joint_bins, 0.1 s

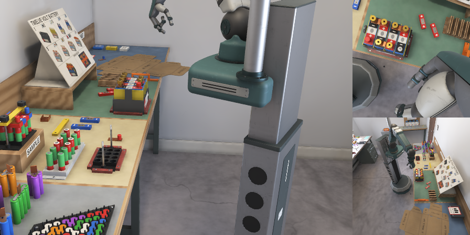R joints 30 34 81 75 -30, 475 -241 1149, -72 6 -69, 70 7 -71, 20, tips 15 22 124, 15 72 126, 6 43 74. Torso joints 746. Base. Camera -418 1227 1431, 46 -81 -37, -86 -50 4

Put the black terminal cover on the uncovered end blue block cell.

128 128 128 128 128 53 128 128 128 128 128 128 128 128 128 128 126 128 141
